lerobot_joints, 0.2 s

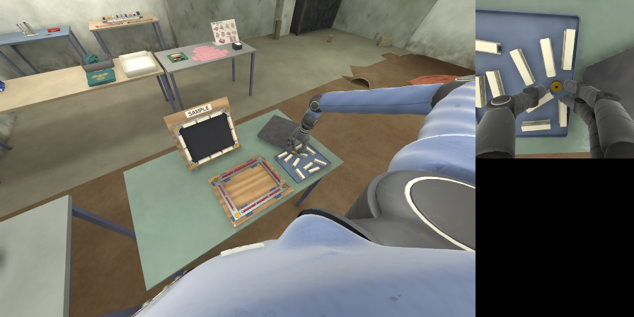R joints 79 75 -108 95 -59 -6 102, 616 -667 57, 4 0 -100, 99 10 4, 30, tips 0 -27 176, 15 26 178, -15 25 178. Torso joints 917. Base. Camera 124 -40 874, 56 -23 -80, -39 -92 0
{"j1.pos": 78.7, "j2.pos": 75.4, "j3.pos": -108.0, "j4.pos": 94.7, "j5.pos": -59.0, "j6.pos": -6.2, "j7.pos": 102.4, "grip.pos": 20, "thumb_x.pos": 0.0, "thumb_y.pos": -27.1, "thumb_z.pos": 176.5, "index_x.pos": 15.2, "index_y.pos": 25.7, "index_z.pos": 178.0, "middle_x.pos": -15.2, "middle_y.pos": 25.3, "middle_z.pos": 178.1, "t1.pos": 916.6, "forward.pos": 0.0, "left.pos": 0.0, "turn_left.pos": 0.0}

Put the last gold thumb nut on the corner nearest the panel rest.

{"j1.pos": 78.4, "j2.pos": 75.1, "j3.pos": -108.1, "j4.pos": 94.1, "j5.pos": -58.6, "j6.pos": -6.0, "j7.pos": 101.2, "grip.pos": 20, "thumb_x.pos": 0.0, "thumb_y.pos": -27.6, "thumb_z.pos": 176.5, "index_x.pos": 15.2, "index_y.pos": 26.1, "index_z.pos": 178.0, "middle_x.pos": -15.2, "middle_y.pos": 25.1, "middle_z.pos": 178.0, "t1.pos": 916.3, "forward.pos": 0.0, "left.pos": 0.0, "turn_left.pos": 0.0}
